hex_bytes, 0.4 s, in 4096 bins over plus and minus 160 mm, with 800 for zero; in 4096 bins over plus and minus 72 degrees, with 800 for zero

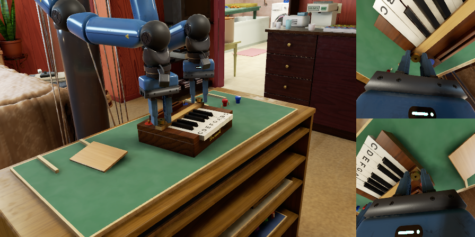R -62 326 792, 0 100 0, -91 0 -41, 28. L 53 328 959, 0 100 0, -100 0 2, 28. Base. Camera 423, -2 38 92, 100 5 0

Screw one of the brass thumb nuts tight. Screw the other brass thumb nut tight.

800800800800800800FEB8008008008008007F6FEB800800800
